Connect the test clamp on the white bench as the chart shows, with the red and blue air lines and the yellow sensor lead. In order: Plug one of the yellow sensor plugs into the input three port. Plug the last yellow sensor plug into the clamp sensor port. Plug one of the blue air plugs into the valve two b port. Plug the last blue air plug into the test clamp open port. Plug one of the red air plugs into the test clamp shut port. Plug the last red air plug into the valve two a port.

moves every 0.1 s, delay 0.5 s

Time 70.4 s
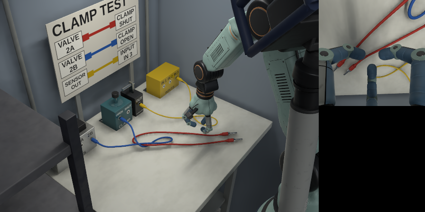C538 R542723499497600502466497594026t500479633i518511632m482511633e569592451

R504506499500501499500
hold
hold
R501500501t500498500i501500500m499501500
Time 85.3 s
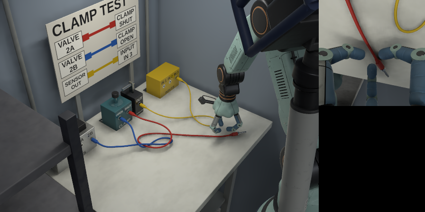C538 R560733509500600500576500565026t500479632i519511633m482511633e573598462

R508515499
R503513500
R501508500
R500504500
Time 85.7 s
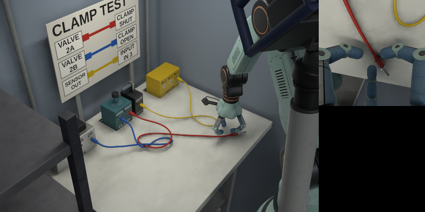C538 R564736509500600500578500562033t500475632i521512633m479512633e575599465

hold
hold
Rt500506500i496498500m504498500
R500501500500501500500
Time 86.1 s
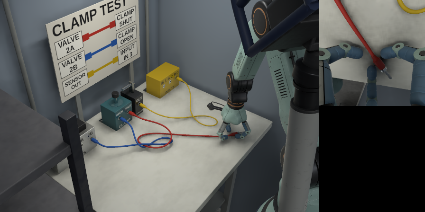C538 R568741509500600500580500560034t500475632i521512633m479512633e575602468

Rt500505500i496497500m504498500
R500501500500501500500t500503500i496498500m504498500
R500501500500501500500t500503500i496498500m504498500
Ri496498500m504498500
Rt500503500i496498500m504497500
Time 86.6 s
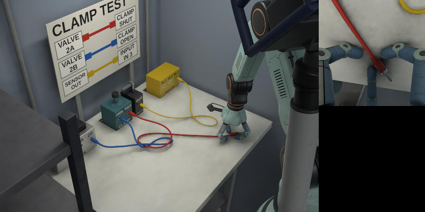C538 R568742509500600500580500560029t500478632i520512632m480511632e575602469

Rt500503500i501500500m500500501
Rt500504500
Rt500504500i501501500m499501500
Rt500504500
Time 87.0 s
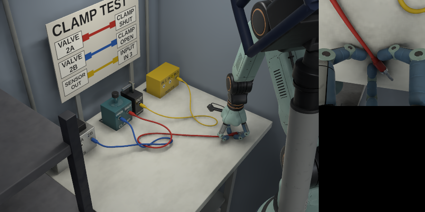C538 R568742509500600500581500559019t500483632i515509632m485509632e575602469

Rt500504500
Rt500504500
Rt500504501
Rt500504501
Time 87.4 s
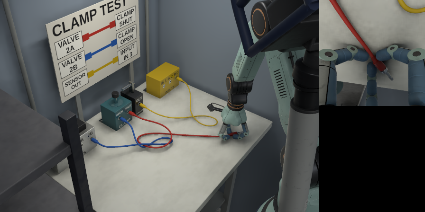C538 R568742509500600500581500559015t500487632i515508632m486508632e575602469

Rt500504500
Rt500505500
Rt500505500
R500497501t500503498i496497498m504498498
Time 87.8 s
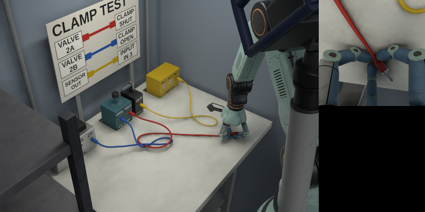C538 R568742509500600500581500559012t500492632i515509632m486508632e575602469

R500492501t500509492i486490490m514492490
R500486500t500515486i478486482m521487482
R500481499t500512490i484489487m514492489
R500479500t500511491i485489488m512493491
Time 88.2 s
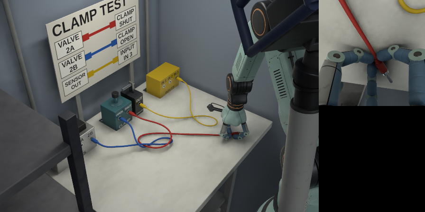C538 R568742509500600500581500559010t500496633i515510632m485509632e575602469

R500481501t500512490i484488487m513492489
R500489501
Rm514492489
R500500500
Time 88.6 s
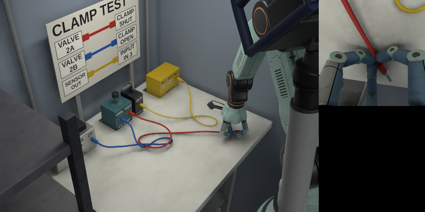C538 R568736509500600500581500559002t500498631i512509631m491505630e576599465

hold
R499499499t500513490
R494493498500497500500
R488486495500492500500
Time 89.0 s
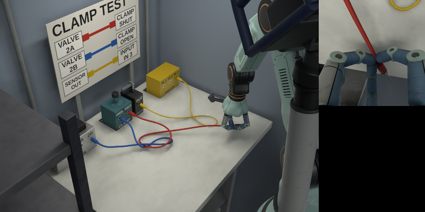C538 R568731509500600500581500559002t500498631i512509631m491505630e577596461

R478482488500487500500m514492488
R469481480500482500500
R462484472500477501500
R458489467500474501500t500514489i482487485m515491487
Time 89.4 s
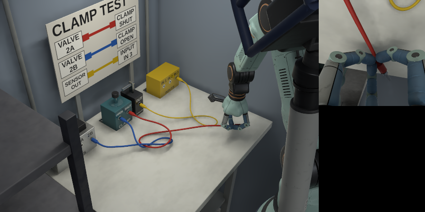C538 R567730508500600500580500559002t500499631i512509631m491505630e577595460

R456493464500473501500t500515487i480486482m517490484
R456495462500474501500t500517485i478484480m519489481
R456496463500474501500t500518484i477484478m520488480
R455498464500473500500
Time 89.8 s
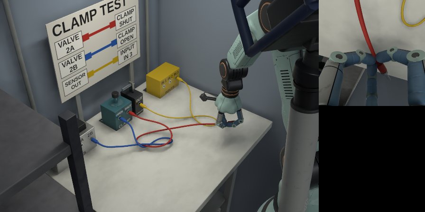C538 R556723502500600501565499576002t500499632i512510631m491505630e574590450

R453499466500471500500
R451499470500470501500
R447500475500469501500
R445501480500468501500
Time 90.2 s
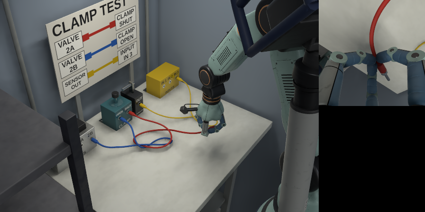C538 R537719485499600502529499596001t500499632i511510631m491506630e570588441

R443502487500467501500
R442502493500466501500
R441503499501466501500i478483479
R442503504501466501500
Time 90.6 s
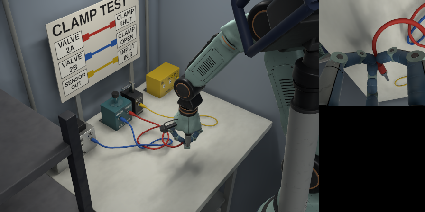C538 R516719470499600503485497599001t500500632i511510631m492506631e562590437

R442504506501466500500
R442507506501467500500
R446511502501469501500
R452514500502472501500
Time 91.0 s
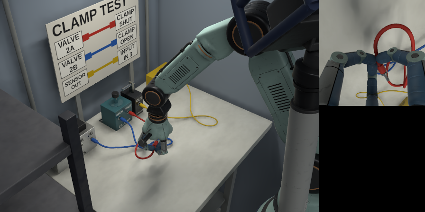C538 R491719465498600503439496579001t500500632i510511631m492506631e548597438

R462517500502480501500m520488479
R473517503501489501500
R482513506500495501500
R490507506t500517485i480483480m519488481
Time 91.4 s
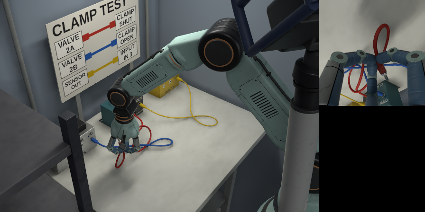C538 R466722466497600503408496539001t500500632i510511631m492506631e533611440

R496503504t500513489i484486486m515491487
Rt500510493i488488491m511493492
Rt500509493i490489492m509494492
Ri489489492
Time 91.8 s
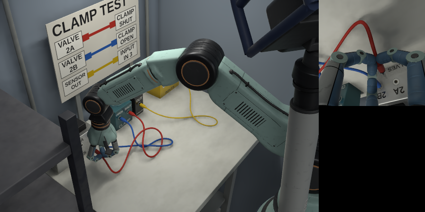C538 R451728466496600504401496513001t500500632i510511631m492505631e524623441

Rt500509493i490490492m509495493
hold
Rt500506495i494492495m505497496
R499500500502497502500t500505497i496493497m503499498
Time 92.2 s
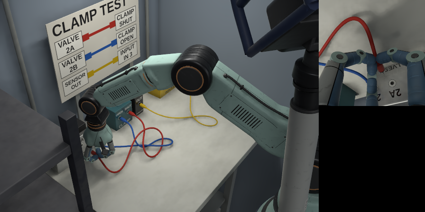C538 R449730468496600503401495513002t500499633i510511632m491505632e523624441

R498499501504494504500
R498498502505493505500
R497498502505493505500i495493496
R497499502505493505500t500507495i494493495m505498497
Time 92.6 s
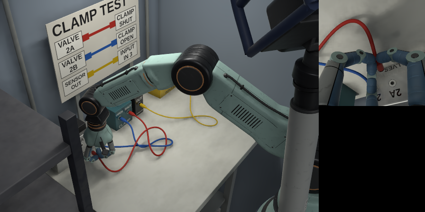C538 R449730468495600503401495513002t500499633i511511632m491505632e523624441

R497499502505493504500i493492494m505498496
R497499502503496502500t500508494m506497496
R497500503501499501500i492491493m507497495
R497502504500501501500t500509493i491491493
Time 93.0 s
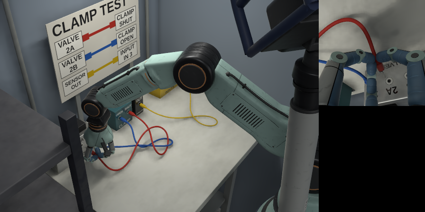C538 R448729468489599509401488504003t500498634i511510633m490505632e525621440

R497503505500503501500i490490492m508496494
R497503504500504501500m509496494
R497501504500506501500t500510492i489490491m509495493
R496499504499508502500t500511491i489489490m510495492
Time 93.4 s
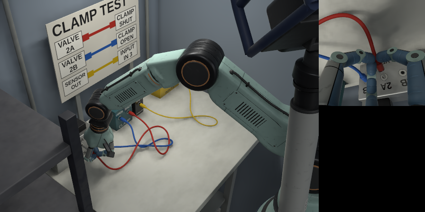C538 R446729469483598513401484496003t500498634i511510633m491505632e526620440

R496499503499509503500i488489490m511494492
R496499503499509502500i487489489m511494491
R495499504499508502500t500509493i490490492m508496494
R494500505500508503500i491491493m507496495
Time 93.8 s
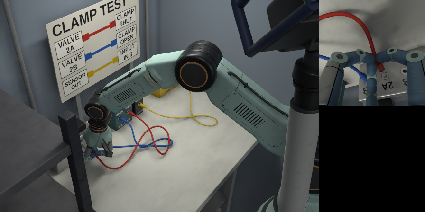C538 R445730471483598514402483500002t500498634i511510633m491505632e525621440

R493500505500509503500
R493500505499508502500i490491492m508496494
R494500505499507502500t500511492i489491491m509495493
R493501507500506502500t500512491i488491490
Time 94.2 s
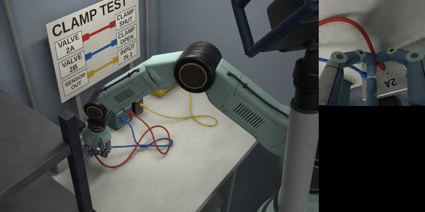C538 R443729472482597514403480513002t500498634i511510633m491505632e524622441

R492501508500506502500t500513491i487491490m510495492
R491501508499505502500t500514490i486491489
R490501509i485491489m511495491
R489501510t500515489i484492488
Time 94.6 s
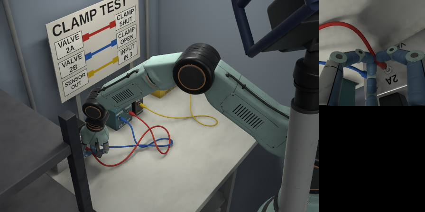C538 R442729473481597515406477526003t500496634i512509634m491504632e524623441

R491502509t500515489i484491487m512494490
R491501508
R491501509t500516488i482490486m513494488
R489501510
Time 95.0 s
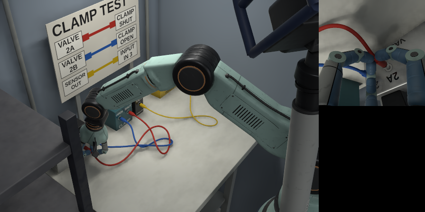C538 R440729474480597516408476532003t500496634i513507633m491503631e523624441

R498502502500500500500t500518487i481490485m515494487
hold
R498502503t500519486i480490484m516493486
Ri480489483m516492485
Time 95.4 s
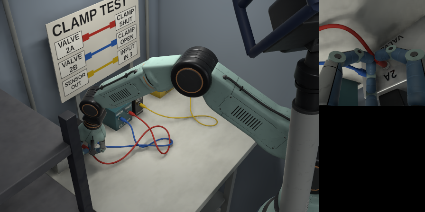C538 R439729476480597516408476532003t500495634i513506633m491503631e522626442

Ri479488482
Rt500519485m517491484
Ri478487481m517491483
R499500503500501501500t500520484i478487480m518490482
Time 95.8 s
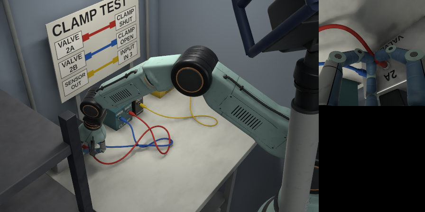C538 R439729475480597516408476532002t500496634i513507633m492504632e523625442

R500500501i477487479
R501501501t500520483i477486479m519489481
R502500500i477485478m519489480
Rt500520482i476485477m520488479
Ri476484476m520487478
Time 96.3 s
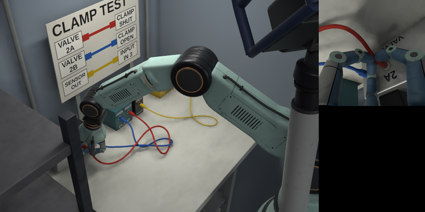C538 R439729475480597516408476532002t500497634i512507633m492504632e523625442

Rt500520481m521487477
Ri475484475
Rt500520482i476484476m520487478
Rt500511488i482487483m514491485
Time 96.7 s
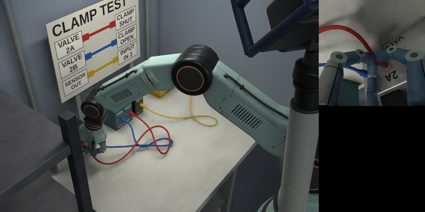C538 R440729475479597516409475532001t500498633i512509633m492505632e523624441

Rt500494497i495495494m501498495
Rt500483499i505501499m491504500
Rt500481501i506503501m490506502
R503500498t500482502i505504501m491506503
R503499498t500491501
R502498498t500499499i501501500
R502496497t500503500
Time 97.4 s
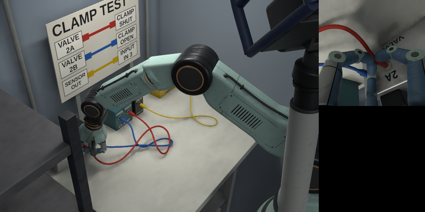C538 R439729475479597516409475532007t500492631i515507632m491505629e523624442

R503491497t500503500i499500500
R504486497
R505485496
R507483494500499499500
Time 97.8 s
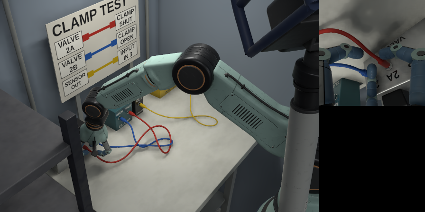C538 R441729475479597516409475533029t500476633i519511633m482510633e524623441

R511479491500499498500
R516473487499499497500
R522471482496498495500
R526472479494497492500
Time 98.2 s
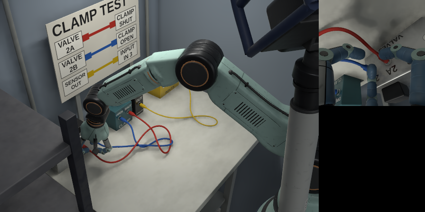C538 R442724473479596516409475533026t500479633i518511633m482511633e526619440

R527475478494496491500
R526477478493496490500
R523482481494497491500
R518486485495497493500
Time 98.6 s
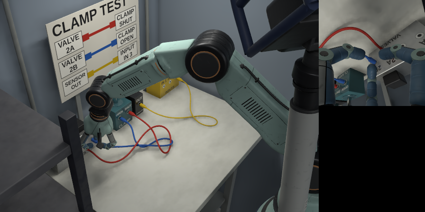C538 R450713467483598513407479531026t500479633i518511633m482511633e533609437

R512491490496498495500
R507495494497499497500
R503498497
R501499500
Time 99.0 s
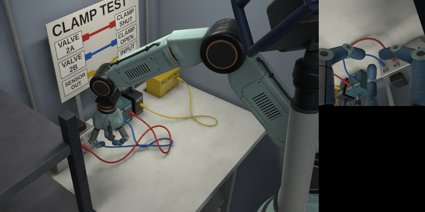C538 R461703458495600505404494527026t500479633i518511633m482511633e540602434

hold
hold
R500500500
hold
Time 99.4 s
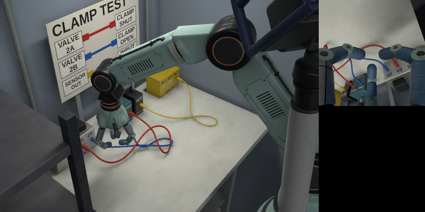C538 R465700455500600500403500525026t500479633i518511633m482511633e541601433

hold
hold
hold
hold
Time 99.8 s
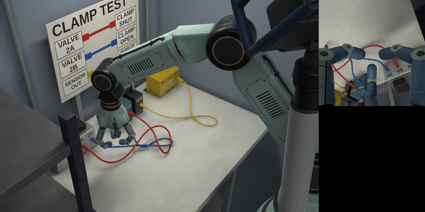C538 R465700455500600500403500525026t500479633i518511633m482511633e541601433

hold
hold
hold
hold
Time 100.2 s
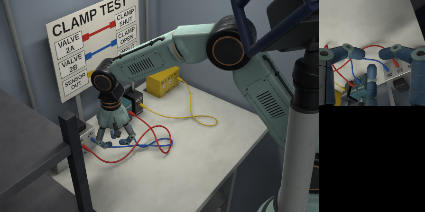C538 R465700455500600500403500525026t500479633i518511633m482511633e541601433

done
